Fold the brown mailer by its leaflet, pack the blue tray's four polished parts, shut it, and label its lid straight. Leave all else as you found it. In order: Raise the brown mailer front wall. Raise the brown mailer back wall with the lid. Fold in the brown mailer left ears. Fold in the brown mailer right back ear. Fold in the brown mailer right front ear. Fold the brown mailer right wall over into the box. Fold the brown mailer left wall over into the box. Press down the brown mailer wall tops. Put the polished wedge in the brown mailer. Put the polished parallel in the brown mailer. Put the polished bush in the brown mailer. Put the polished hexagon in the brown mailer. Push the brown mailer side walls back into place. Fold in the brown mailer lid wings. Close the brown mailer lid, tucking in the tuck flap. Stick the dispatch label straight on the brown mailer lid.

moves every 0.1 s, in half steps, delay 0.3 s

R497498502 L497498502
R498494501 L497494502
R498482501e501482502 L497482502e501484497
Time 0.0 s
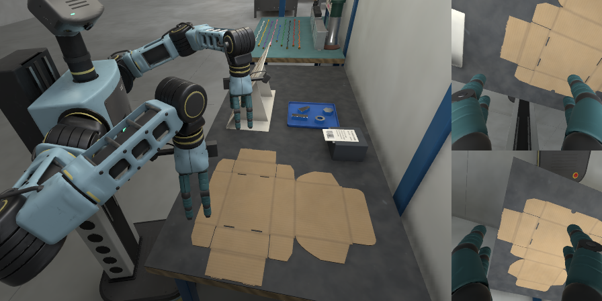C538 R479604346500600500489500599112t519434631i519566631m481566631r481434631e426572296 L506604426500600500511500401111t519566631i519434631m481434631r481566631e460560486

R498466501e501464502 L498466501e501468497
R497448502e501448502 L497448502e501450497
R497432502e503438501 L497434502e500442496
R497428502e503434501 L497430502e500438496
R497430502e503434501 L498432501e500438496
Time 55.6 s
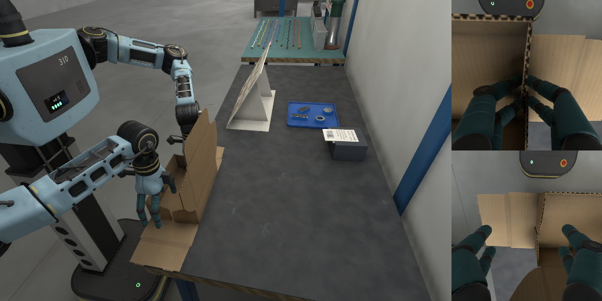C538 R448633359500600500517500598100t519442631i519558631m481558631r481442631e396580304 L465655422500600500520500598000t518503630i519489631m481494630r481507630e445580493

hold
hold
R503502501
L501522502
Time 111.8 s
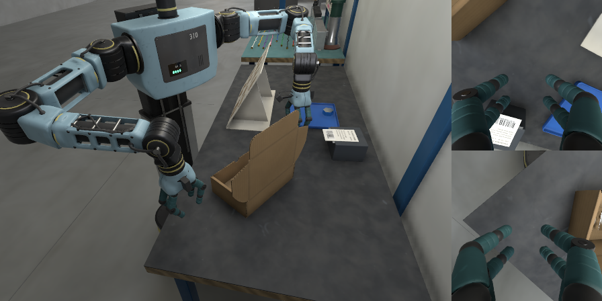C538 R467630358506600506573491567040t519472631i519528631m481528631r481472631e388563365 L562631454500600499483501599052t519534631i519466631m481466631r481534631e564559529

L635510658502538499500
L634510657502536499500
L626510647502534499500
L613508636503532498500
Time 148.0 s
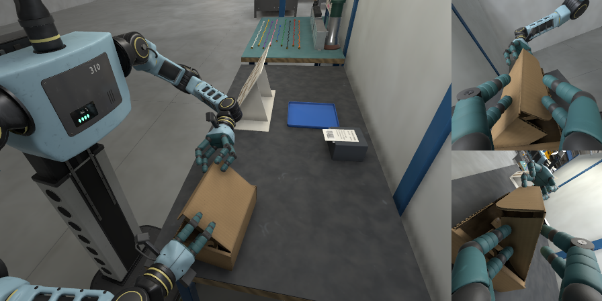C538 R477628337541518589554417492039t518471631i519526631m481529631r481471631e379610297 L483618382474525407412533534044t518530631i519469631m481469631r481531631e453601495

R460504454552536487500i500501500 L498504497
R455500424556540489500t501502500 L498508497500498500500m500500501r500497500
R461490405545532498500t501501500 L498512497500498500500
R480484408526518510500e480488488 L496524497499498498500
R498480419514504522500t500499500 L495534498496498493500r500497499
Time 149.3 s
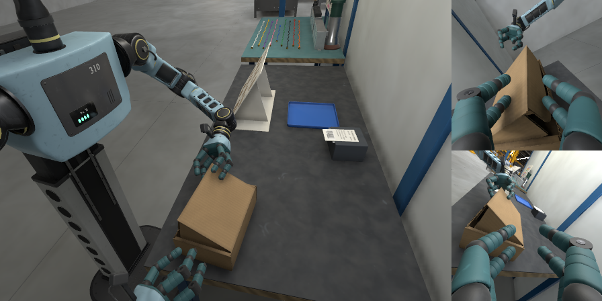C538 R475620313550514585578449463031t519478632i519525631m481524631r481475631e376601289 L481628383478524405416544531044t518530631i519469631m481468632r481532631e447605495

R504488519492492543500t500506500i500495500m500494500r500505500 L489512504521500557500m500505499
Rt500506500i500495500m500494500r500505500 L490516506516500541500m500505499r500499500
Rt500506499i500495500m500494500r500505500 L490522506509500525500m500506499r500503500
R496496505499500503500t500506499i500495500m500494500r500505500 L491524505506500515500m500507499
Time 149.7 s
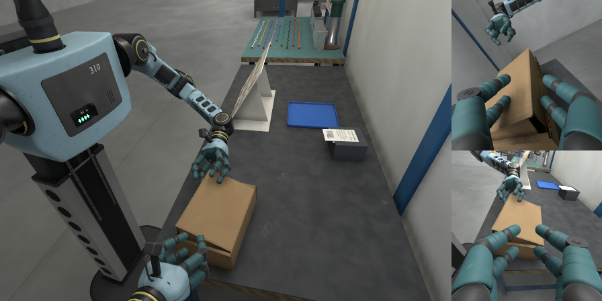C538 R476617318528538588596491474018t519485632i519519631m481518631r481480631e386594284 L479632383476524406413537532044t518530631i519469631m481467631r481529631e446606495

Rt500506500i500495500m500494500r500505500 L493526504504500511500r500503500
Rt500504500i500495500m500494500r500505500 L495524503m500507500r500502500
Ri500495500m500495500r500505500 L497518502503500505500
Ri500495500r500505500 L497508502
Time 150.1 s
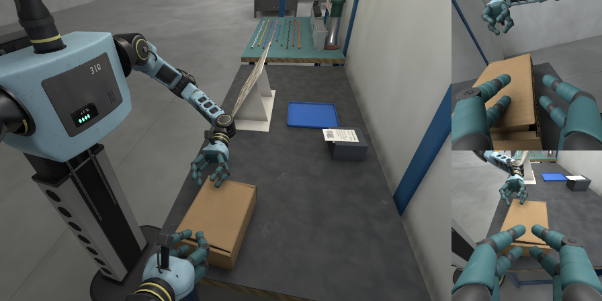C538 R476616320522542588597500476006t519492631i519514631m481511631r481486631e388592283 L477635384471525408408518534044t518530631i519469631m481468631r481529631e447605494

Ri500494500r500505500 L496496500
R500500500t500502499i500497498m500497498r500502499 L497482499
Rt500504498i500494497m500493497r500505498 L497454499
L500430500e518472520
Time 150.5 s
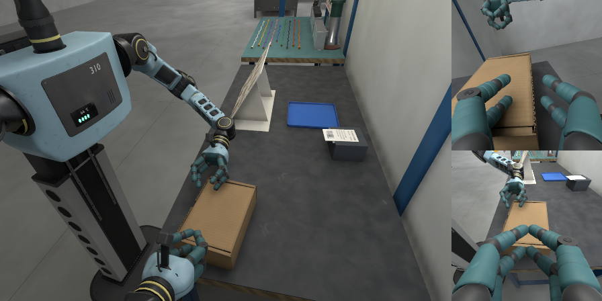C538 R476616320522542588597500476000t519495631i519509632m481506632r481491631e388592283 L477637384471525408407515534044t518530631i519469631m481469631r481530631e447606493

Rr500505498 L498428501m500498500e520470519
L497440502m500496500
L497462502
Lm500497500
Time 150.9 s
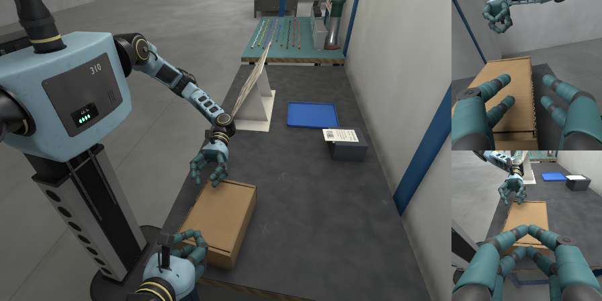C538 R477616320522542588597500476000t519496631i519508631m481505631r481492631e388592283 L477632384471526408407514534044t518530631i519469631m481474631r481530631e448604495

hold
hold
Ri500495498m500495498r500504498
Rt500503499
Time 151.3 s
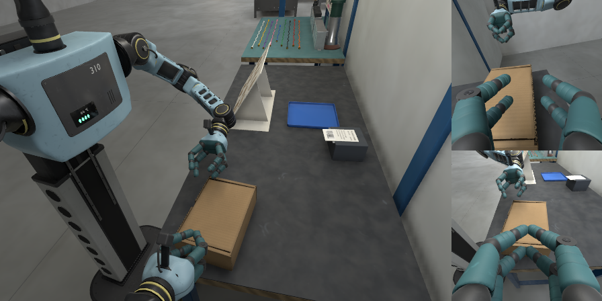C538 R476616320522542588597500476000t519496631i519508631m481505631r481492631e388592283 L477625384471526408407514534044t518530631i519469631m481471631r481530631e450601497

L502498503501498497500t500495500i500506500m500506500r500494500
L509496516506492485500t500499500i500503499m500502500r500497500
L520494532511482471500t500496500i500508499m500508499r500492499
Ri500496498 L532492549518476455500t500496500i500505500m500504500r500495500
Rt500502499 L544492562524470445500m500504500r500495500
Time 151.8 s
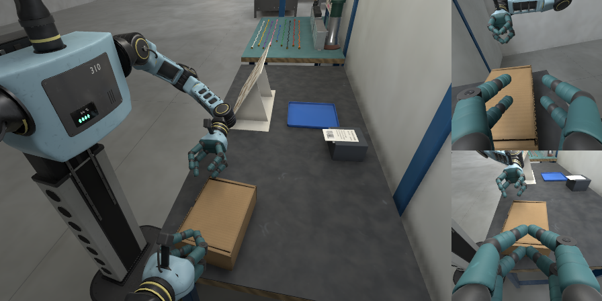C538 R476616320522542588597500476000t519495631i519508631m481505631r481492631e388592283 L477625384471526408407514533040t518528631i519471631m481472631r481528631e450600497

Rm500496498 L556490572529468438500t500496501i500504501m500504501r500496501
Rr500504498 L569490578532468434500t500496500i500503500r500497500
L582490585535472432500t500498499i500504499m500504499r500496499
L596492589538472433500t500494498i500510497m500509497r500490497
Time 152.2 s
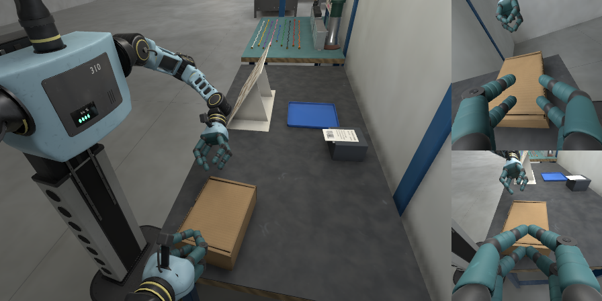C538 R476616320522542588597500476000t519495631i519508631m481504631r481492631e388592283 L483624392491540409409533524031t518524631i519477631m481477631r481522631e449592505

L610494594538474437500t500499500i500503499m500503499r500497499
L623496596538474442500t500496500i500506499m500506499r500494499
L638500599540472448500t500501502i500496502m500496502r500505502
L651504601539468455500t500501501
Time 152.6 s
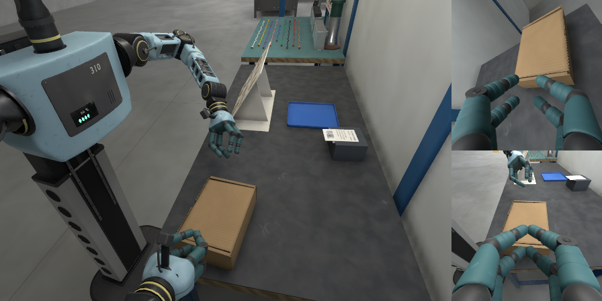C538 R476616320522542588597500476000t519495631i519508631m481505631r481492631e388592283 L497624405523555420422560519019t518519630i519483630m481483630r481516630e450572513

Rm500496498 L661508603539464462500i500495501
Rr500503498 L667510601535460469500
L669514598532454475500m500499500r500501500
L669516593526450481500
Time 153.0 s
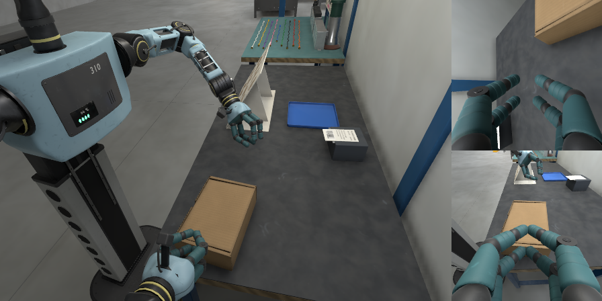C538 R476616320522542588597500475000t519495631i519508631m481504631r481492631e388592283 L519624420549560436438575523021t518519631i519482631m481481631r481518631e450565514

Rm500497498 L662518584521446484500
L652520575516446488500
L635520564510448490500
L614518553507454492500
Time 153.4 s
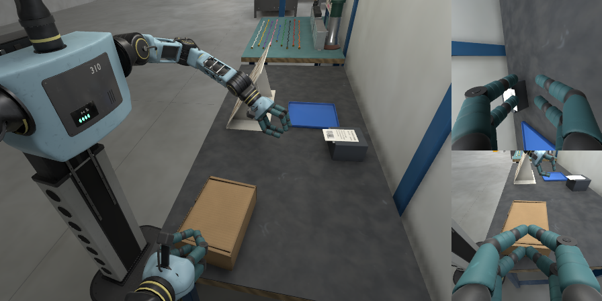C538 R476616320522542588597500475000t519495631i519508631m481504631r481491630e388592283 L546626436569560460443579522023t518520631i519480631m481480631r481520631e452578510

Ri500497498 L577512535503466494500
Rt500501499 L540508519
hold
hold
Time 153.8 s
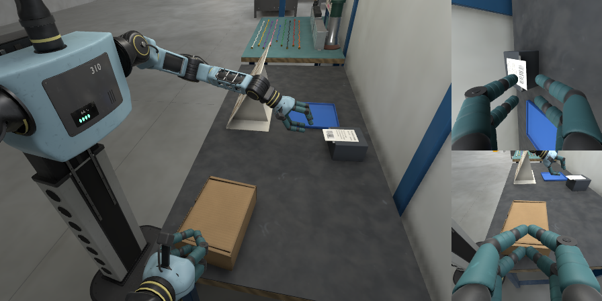C538 R477616320522542588597500475000t519495631i519508631m481504630r481491630e388592283 L568629446580558482443582512024t518520631i519480631m481480631r481520631e458592499

Rt500502499 L500500500
hold
L502502499
L508508498
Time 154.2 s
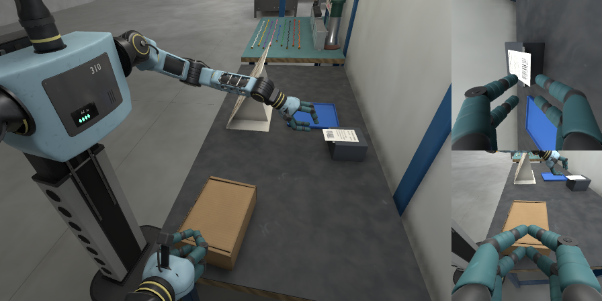C538 R476616320522542588597500475000t519495631i519508630m481504630r481491630e388592283 L571629448581557487444582509024t518520631i519480631m481480631r481520631e460595494

L521516497
L540528494
L552538491
L556540489
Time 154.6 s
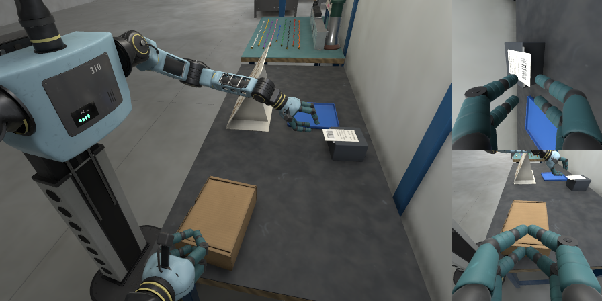C538 R476616320522542588597500476000t519495631i519508630m481504630r481491630e388592283 L572630448581557487444582509024t518520631i519480631m481480631r481520631e461595494

L554538490
Ri500496499 L545532491
L536526494t500495500i500505500m500505500r500495500
L523516496
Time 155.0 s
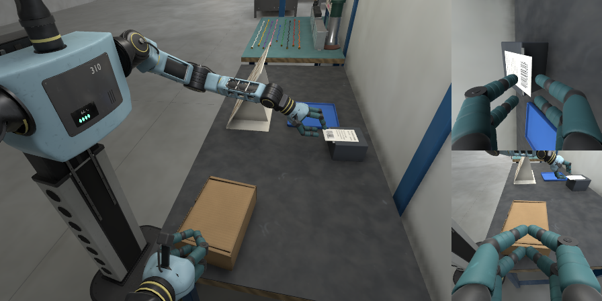C538 R477616320522542588597500475000t519495631i519508630m481504630r481491630e388592283 L580636446581557487443582509024t518520631i519480631m481480631r481520631e465597487

L511506499t500495500m500505500r500495500
Lt500494500i500505500m500505500r500495500
Lt500495500i500505500m500505500r500495500
L498498501t500494500m500505500r500495500
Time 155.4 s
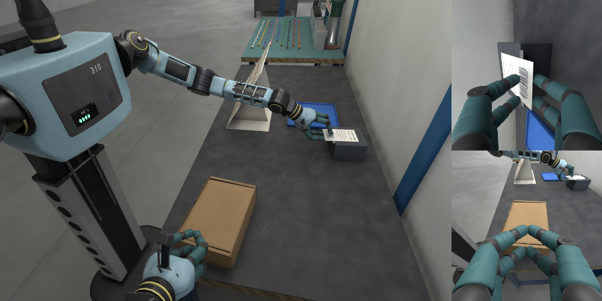C538 R476616320522542588597500475000t519495631i519508631m481504630r481491630e388592283 L586640445581557487444582509016t518516631i519483631m481484631r481516631e470597479

Lt500494500i500505500m500505500r500495500
Lt500494500i500505500m500505500r500495500
Lm500505500r500495500
Lt500498499i500501499m500502499r500499499
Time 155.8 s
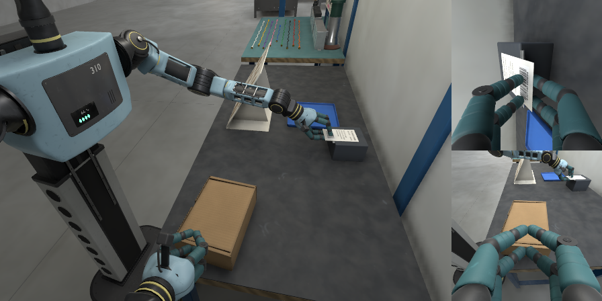C538 R476616320522542588597500476000t519495631i519508631m481504630r481491630e388592283 L587640445581557487444582509005t518509631i519488631m481489631r481511631e470597479

L498496501t500492495i500512494m500513493r500488494
L494486501t500484491i500523487m500524486r500478487
L486472503t500480488i500530481m500531480r500471481
L477458504t500482489r500473482
